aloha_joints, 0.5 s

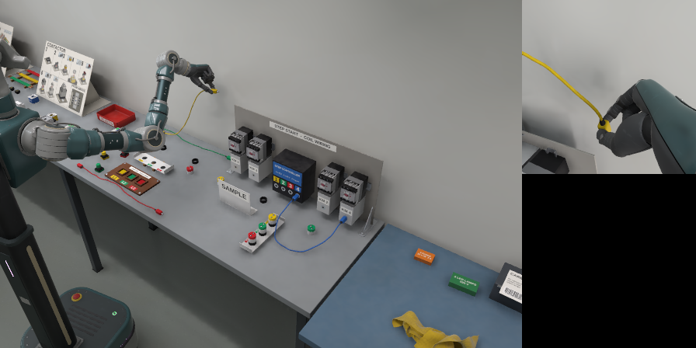R joints 63 24 -19 75 -2 -90 -23, 714 -367 340, 5 -70 -72, 99 10 -3, 3, tips 16 34 124, 16 59 125, 7 45 62, -10 43 56, -22 42 50. Torso joints 724. Base. Camera -807 -1310 1255, 72 34 -61, 42 -91 -2
[1.102, 0.419, -0.329, 1.310, -0.030, -1.566, -0.406, 0.03, 0.016, 0.034, 0.124, 0.016, 0.059, 0.125, 0.007, 0.045, 0.062, -0.010, 0.043, 0.056, -0.022, 0.042, 0.050, 0.724, 0.000, 0.000, 0.000]

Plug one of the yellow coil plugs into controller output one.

[1.202, 0.540, -0.216, 1.303, 0.282, -1.540, -0.775, 0.00, 0.018, 0.058, 0.114, 0.020, 0.035, 0.114, 0.007, 0.045, 0.063, -0.010, 0.044, 0.056, -0.022, 0.042, 0.050, 0.724, 0.000, 0.000, 0.000]
